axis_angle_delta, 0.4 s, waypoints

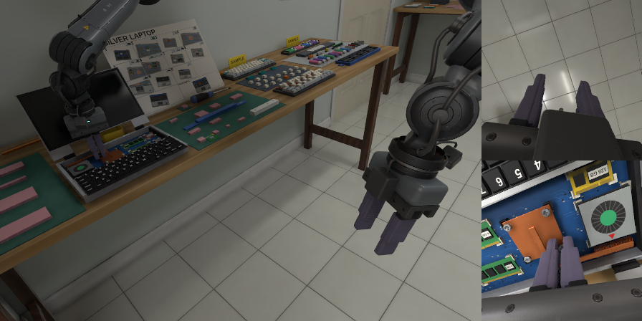R 621 -416 25, 0 0 -100, 90 -43 0, 7. L 650 322 77, 19 -18 -97, -70 -72 0, 43. Base. Camera 1021 334 446, -69 -46 -55, -51 86 -8

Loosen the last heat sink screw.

right position: -0.1 0.0 -0.1; rotation: 0.00 0.00 1.00 9.9; gripper: 2.2
left position: 0.0 0.0 0.0
